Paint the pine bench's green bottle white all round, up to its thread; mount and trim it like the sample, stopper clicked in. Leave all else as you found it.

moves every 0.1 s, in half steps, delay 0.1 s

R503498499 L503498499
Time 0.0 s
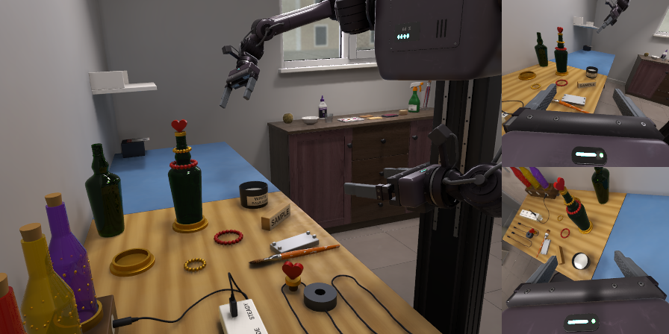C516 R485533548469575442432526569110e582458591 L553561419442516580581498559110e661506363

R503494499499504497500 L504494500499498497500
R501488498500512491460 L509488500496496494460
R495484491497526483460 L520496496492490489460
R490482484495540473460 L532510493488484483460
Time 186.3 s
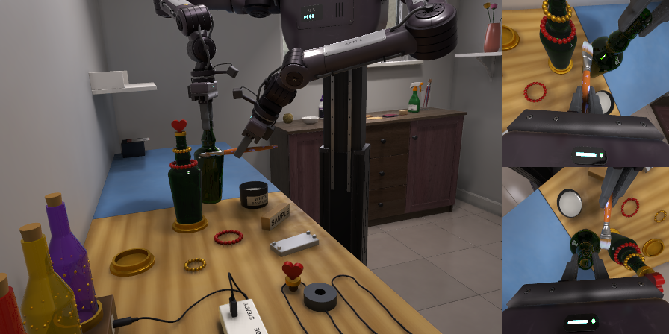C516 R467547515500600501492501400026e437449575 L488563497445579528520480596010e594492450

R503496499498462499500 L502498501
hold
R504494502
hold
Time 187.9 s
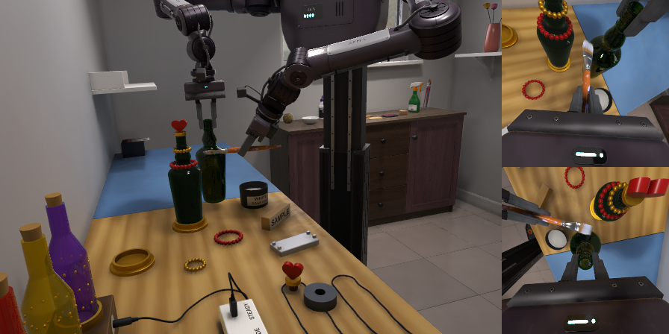C516 R467547514501600500400501495026e437451576 L491563499445579528520480596010e596492449

R504496502499608502500 L510498502
R504496500500606500500 L509496500
R502496501500606500500 L510498498500502500500
R502494501500606500500e500498496 L506498496
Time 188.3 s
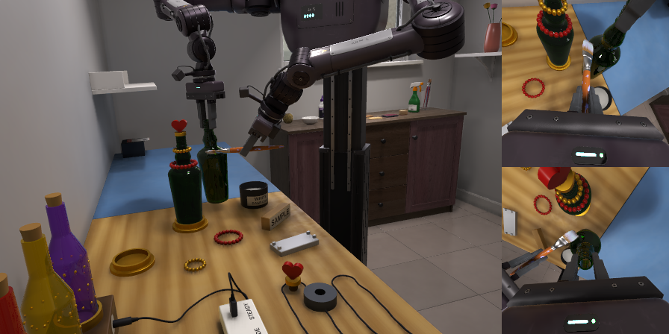C516 R467547514500600500428500569026e438451576 L492563499446579528520480596010e598492449

R504496502500606500500 L505498498
R504496502500606500500 L505498498
R504496502500606500500 L507498499
R502494501500608500500 L505496498
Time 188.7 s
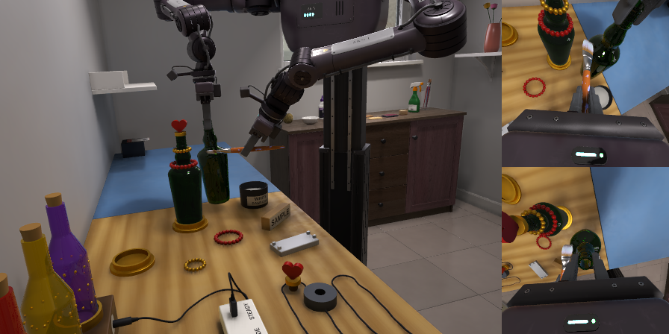C516 R467547515500600500500500600026e438452577 L493563498446579528521480596010e598491449

R502494501500608500500e499498493 L504496497
R504496502500606500500 L504498497
R504496500500606500500 L501498498
R504496502500606500500
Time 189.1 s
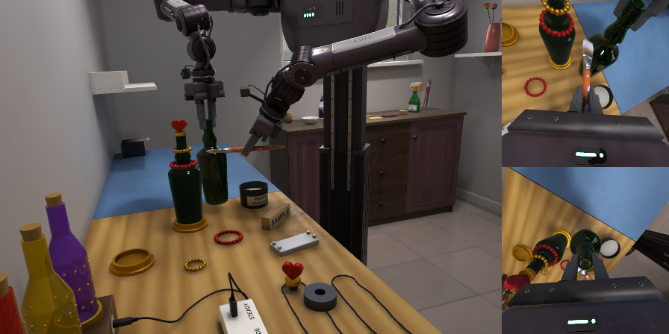C516 R467547515500600500573500568026e438452577 L493562497446579528521480596010e599491448

R504496502500606500500 L502498501
R504496502500608500500e500498496 Le498500499
R504496502500606500500 L502498501
R503494499498606499500
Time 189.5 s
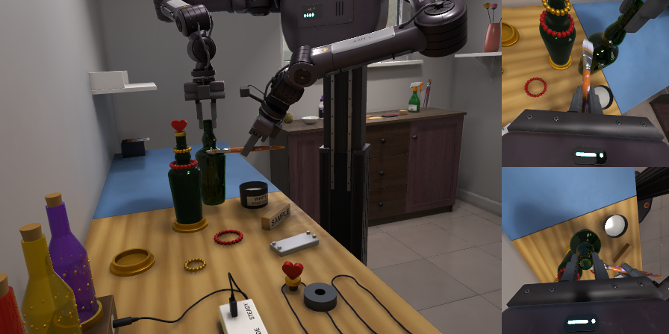C516 R467547515500600501600500494026e438453576 L493562497446579528521480596010e598491448

R504496502498604499500 L501498503
R504496502500588500500
R504496502500564500500e497496492 L502500505
R503496499500512500500 L501496507501500503500
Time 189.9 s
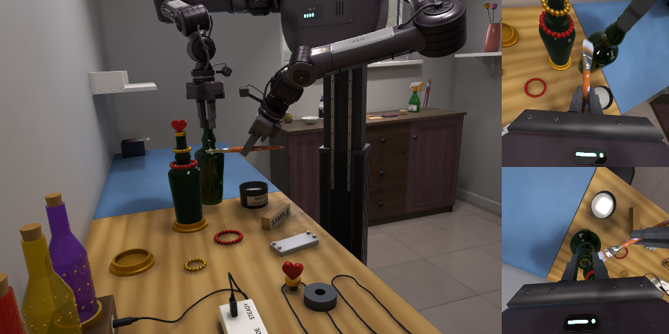C516 R467547515500600500572500431026e438454577 L492562497446579528521480596010e598491448

R503494499500458500500 L503492508
R504494502499422502500
R504496502499402502500
R504496502500396500500
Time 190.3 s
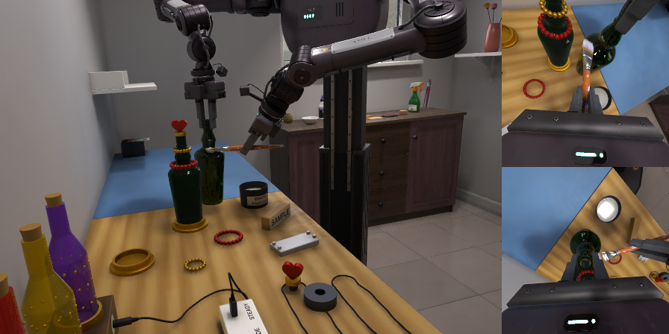C516 R467547514500600500592500460026e438453577 L492562498445579529521480596010e598492448

R504496502500394500500e499494493
R504496502499394502500 L506500501
R502496501499394502500
R504496502500394500500 L505500503
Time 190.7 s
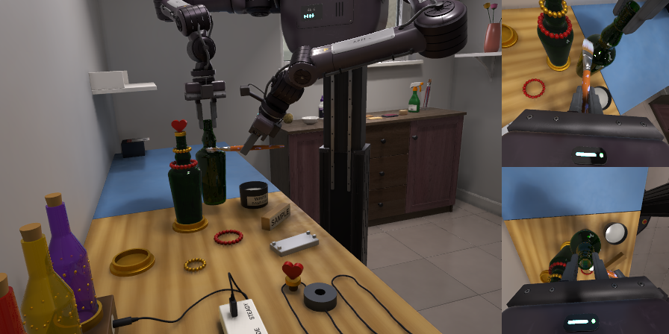C516 R467547515500600500592500539026e438452577 L493562498445579529521480596010e598492448

R504496502500394500500
R504496502499394502500e500494491 L502500505
R502496501499394502500 L502500505
R503494499500394500500
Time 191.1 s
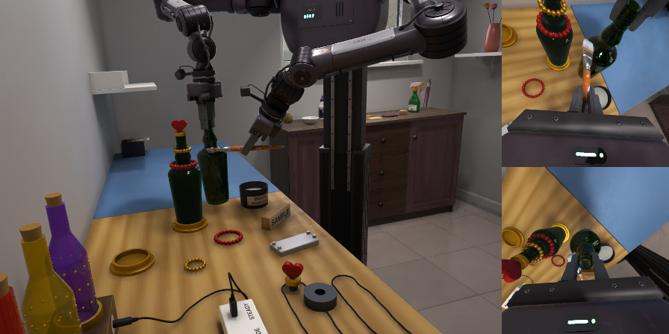C516 R467547515500600500535500594026e438452576 L492562499445579529521480596010e598492448

R504494500500402500500 L503500504
R504496502500438500500
R504496502498478499500 L503498504
hold
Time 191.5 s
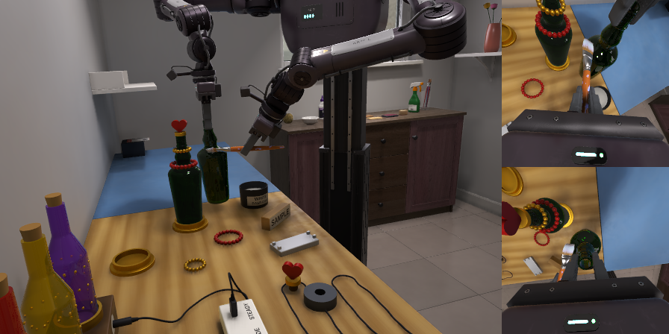C516 R467547515500600500479500598026e437452576 L492562499445579529521480596010e598492449

hold
hold
hold
R504496500500454500500e500492491 L502500501
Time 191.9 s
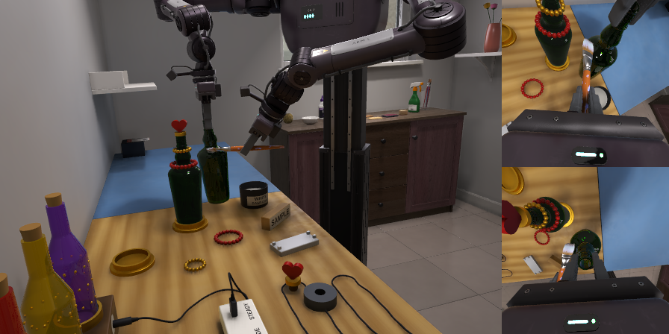C516 R467547515500600500478500598026e438452577 L492562499445579529521480596010e598492449

R504496500500410500500 L501500503
R502496501499396502500 L500500504
R501496503499394502500 L498500504
R504494502500394500500 L498500504
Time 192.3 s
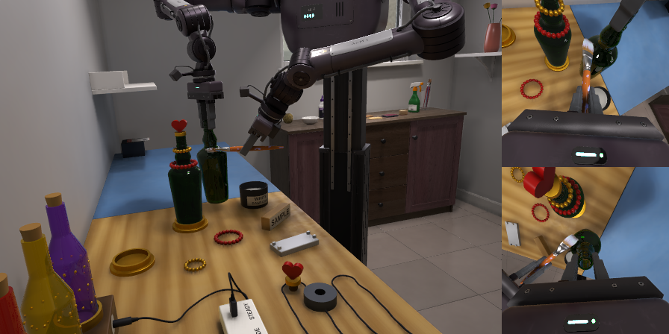C516 R467547514500600500425500566026e437451576 L492563500445579529521480596010e598492449

R504494502500394500500e501492494 L496500503
R504496502500394500500 L497498501
R504496500500392500500 L497498501
R504496500500392500500 L497498501
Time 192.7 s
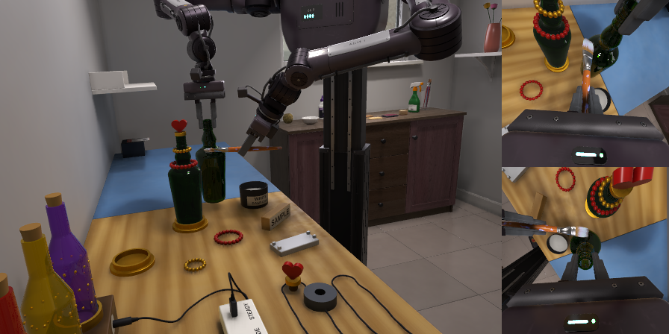C516 R467547514500600500402500480026e437451576 L490563500445579529521480596010e596493449

R504496502500394500500 L498498499
R504496502500394500500e500494496 L498498499
R504496502500394500500 L499498497
R502496501500394500500
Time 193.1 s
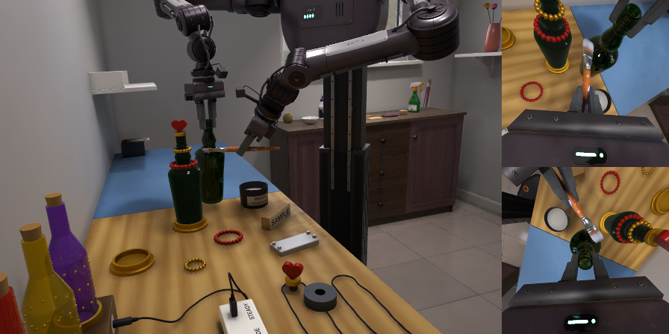C516 R467547514500600500439500421026e437450576 L489563500445579529521480596010e595493450

R504496502502396501500 L502498496
R504494502502412501500e499492488 L501498498
R502494501500436500500
R502496501499488502500 L503496508501500503500
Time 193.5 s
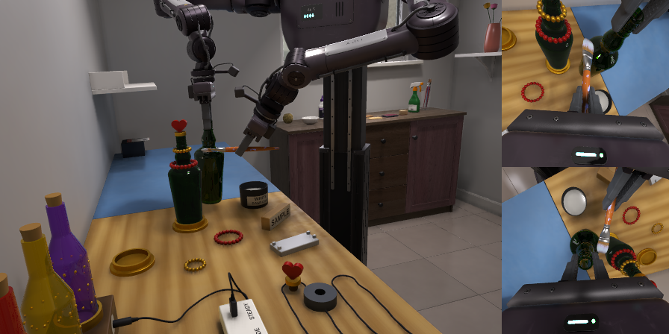C516 R467547514501600500505500400026e437450575 L489562499445579529521480596010e595492450

R504496502499542502500 L505494513500500504500
R504496502500578500500 L506494512
R504496502500598500500 L507498508
R503496499500604500500e501496498
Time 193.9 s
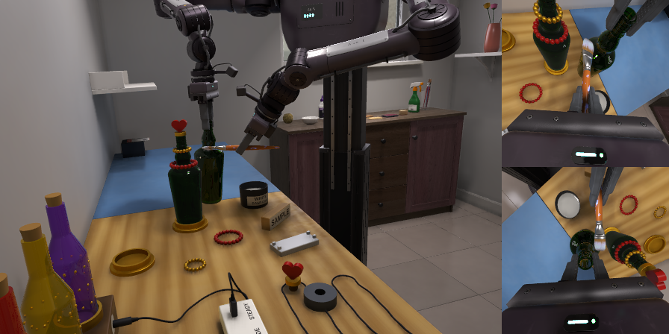C516 R467547515500600500469501405026e437450576 L489562501444578529521480596010e596493450

R503496499499604502500 L507498503
R503494499499606502500 L507498503
R505496503500606500500 L508498502
R503496504500606500500 L508500502
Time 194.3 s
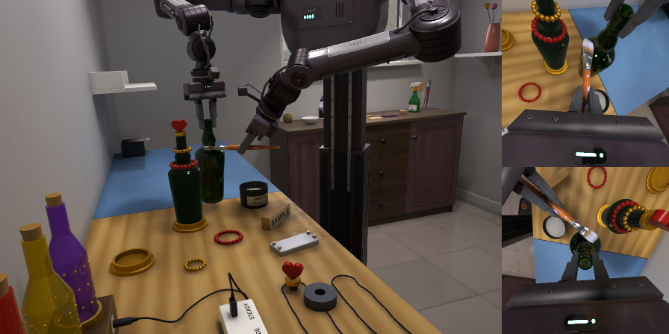C516 R467547514500600500410500456026e437450575 L490562502444577529521480596010e596493450

R502496501499606502500e500500496 L508498502
R504496502499608502500 L508498502
R504496502500608500500 L509498500
R504496502500606500500
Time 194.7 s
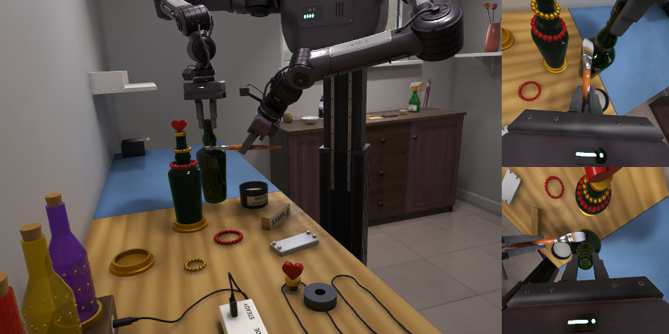C516 R467547514500600500407500536026e437451576 L491562502444578529521480596010e597493449

R504496502500606500500e501500494 L507498499
R504496502500606500500 L505498498
R502494501500606500500 L506498496
R502494501500606500500
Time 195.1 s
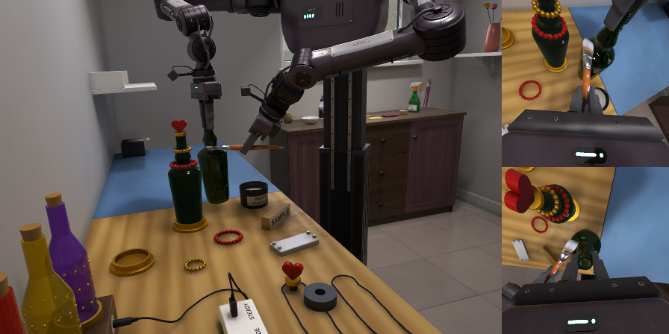C516 R467547514500600500461500592026e438452576 L492562501444577529521480596010e598493449

R504496502500606500500e500498491 L505498498
R504496500500608500500
R504496500500608500500 L504498497
R504496502500606500500
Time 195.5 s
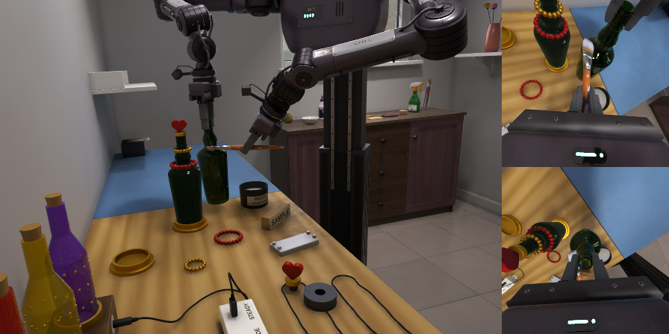C516 R467547514500600500540500592026e437452576 L492562500443577529521480596010e599493449

R502496501500606500500 L503498499
R502496501500606500500e499496497 Le496498498
R504496502500606500500 L500498500
R504494500498606499500
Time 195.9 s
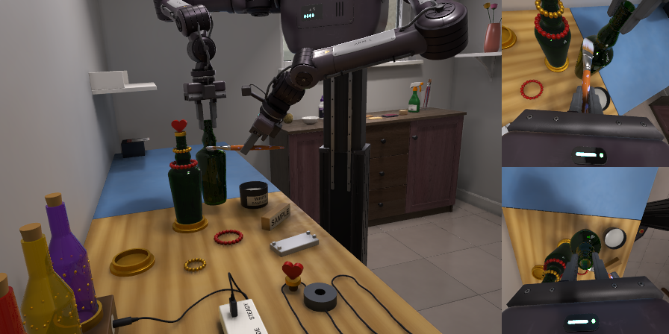C516 R467547515500600500594500534026e437452576 L492562500444577529521480596010e599492449

R504494500498608499500
R504496502500608500500
R504496502500604500500e498500495 L503500504
R502496501500588500500 L501500503
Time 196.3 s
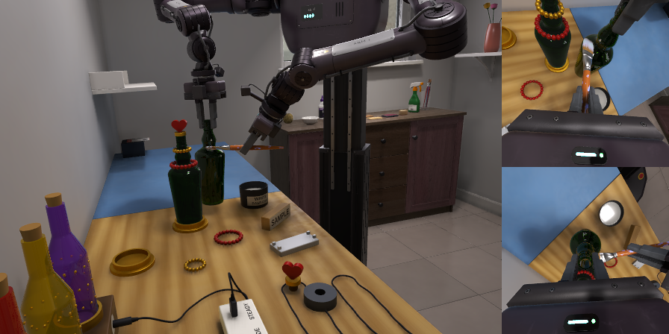C516 R467547515500600500589500455026e438453577 L492562500444577529521480596010e599492449

R502494501498568499500
R504496502498538499500
R504496502499512502500
hold
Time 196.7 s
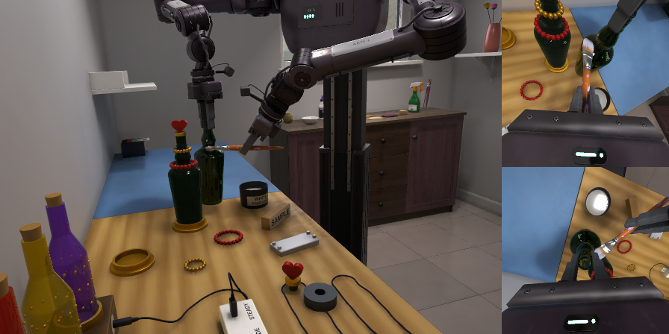C516 R467547515501600500564499423026e438454577 L492562500444578529521480596010e598493449

hold
R499482502500498500500 L505492489501500498500
R489468504500496500500 L509484476499500497500
R463462507500490500500 L513480459497500496500
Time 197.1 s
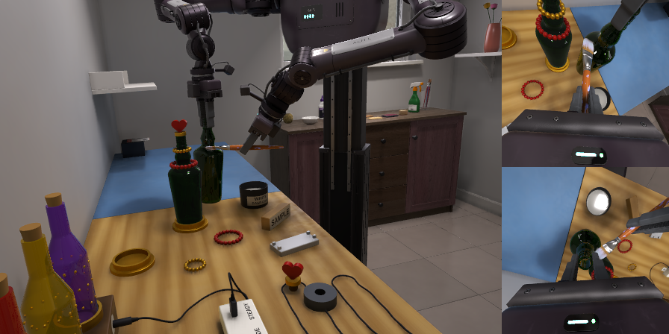C516 R466545515500600500564500423026e438453578 L492561498444578529521480596010e598492448

R435462511502484501500 L517484446495498497500
R414472508502480501500 L522510431492494498500
R406486502502476501500 L530540423488488501500
R403494494501474503500 L536558424488484503500
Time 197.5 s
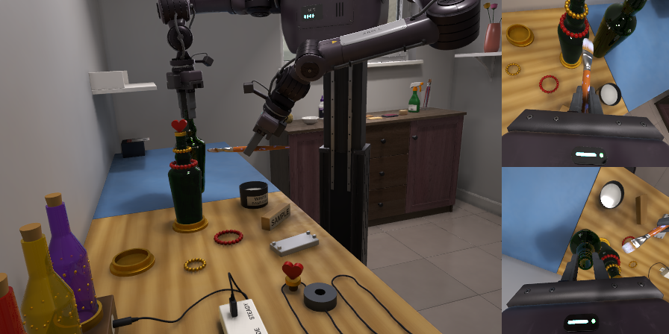C516 R451539516501600502574500432026e439452585 L496561485445580523518484597010e602488446

R406498484501472503500e496492480 L541564429487480505500
R409500472502470501500e491490454 L545564428485478504500
R414500457502470501500e487490434 L547562429487478505500
R426498441500470500500e489488415 L547558429488476506500
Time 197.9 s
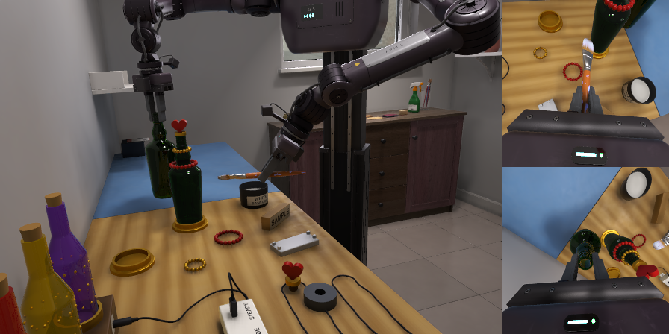C516 R427540510501600504588501452026e438451578 L505577467440580504501495600010e616492447

R440496425500472500500e493478399 L550556427491476505500
R459490414502474501500e499478391 L553552426494476504500
R473484407501474503500e508482384 L555548426496476505500
R489482406499478502500 L554546428496478505500
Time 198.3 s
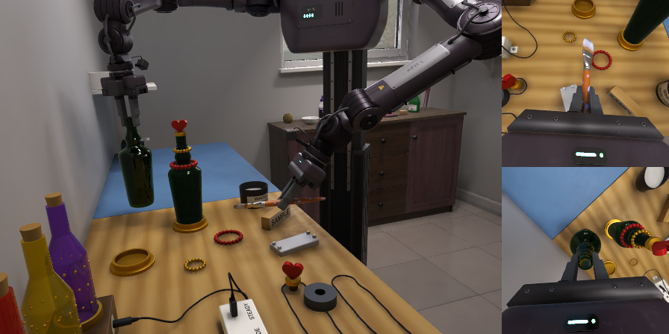C516 R417539495502600505595500469026e437448561 L514588452439578491485500599010e622494449

R499480413500482500500e524490394 L550546428498480504500
R501484438500488500500e524486416 L537552436499484502500
R495486464499494502500e519488445 L521556446500486500500
R497490488 L501550470
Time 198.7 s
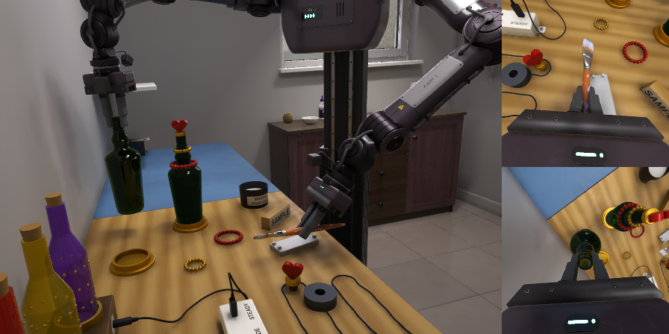C516 R415537478501600505598500481026e441444541 L523600437439577481472501596010e626497452

L487540490
R503496504 L487530498
L493520501499500502510
L498508499
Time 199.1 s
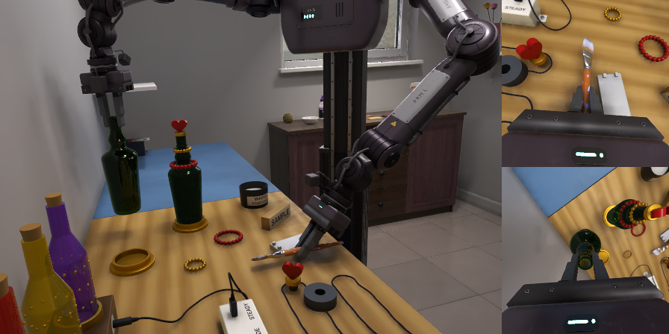C516 R414536477501600505598500481026e442444539 L521608434440577480469501595010e619502455

L503502499500500500500
L504502500
hold
hold
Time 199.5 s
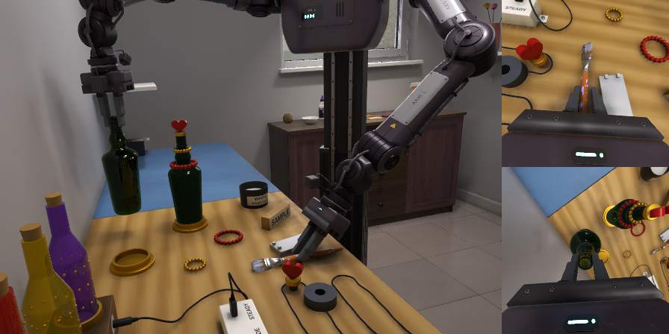C516 R415536476501600505598500481026e442444539 L521608433439577480469500595020e618502455

L504500506
L507490508
L514476509
L527458504
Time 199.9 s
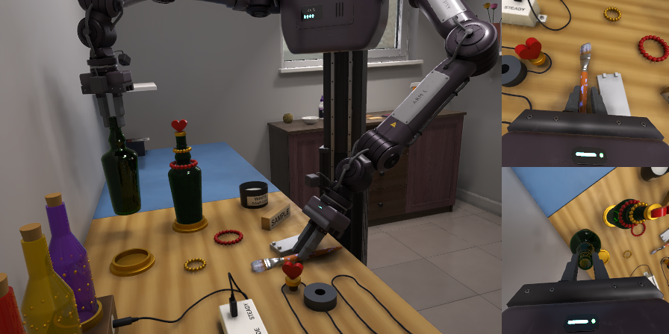C516 R414536477501600505598500481026e442444539 L522606434439577480469501595020e620501454

L539444505
R505494503 L556438504
L568438501
L577438501
